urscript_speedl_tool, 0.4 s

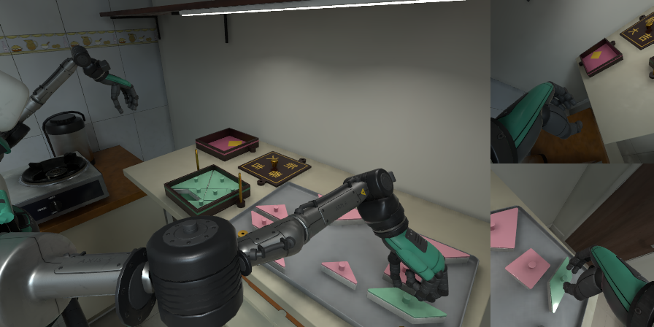R 297 461 372, 0 100 -1, 83 0 -56, 24, tips 15 27 125, 24 66 126, 6 67 126, -9 40 66, -22 39 59. L -450 285 1035, 1 100 0, -61 1 -79, 36, tips 15 -22 125, 21 -72 126, 4 -73 125, -12 -73 122, -27 -75 109. Base. Camera 529, -1 46 89, 100 3 0

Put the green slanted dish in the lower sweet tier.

speedl(in_tool([0.001, -0.001, 0.057, 0.00, 0.00, 0.00]), a=5) # right
rq_move(222) # right
set_thumb([0.000, 0.016, 0.000]) # right
set_index([0.000, -0.016, 0.000]) # right
set_middle([0.000, -0.016, 0.000]) # right
set_ring([0.000, 0.000, 0.000]) # right
set_little([0.000, 0.000, 0.000]) # right
speedl(in_tool([0.000, 0.000, 0.000, 0.00, 0.00, 0.00]), a=5) # left
rq_move(160) # left
set_thumb([0.000, 0.000, 0.000]) # left
set_index([0.000, 0.000, 0.000]) # left
set_middle([0.000, 0.000, 0.000]) # left
set_ring([0.000, 0.000, 0.000]) # left
set_little([0.000, 0.000, 0.000]) # left
set_base([0.000, 0.000, 0.000])
